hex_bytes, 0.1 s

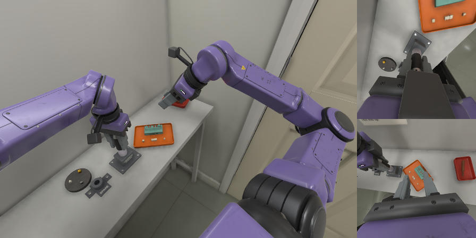R -40 337 438, -63 74 22, 33 0 94, 36. L -192 436 337, 0 100 0, 97 0 -24, 27. Base. Camera 533, 0 69 72, 100 0 0

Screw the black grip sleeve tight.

8008008008008008009E78008008007FF803A8CFFF800800800
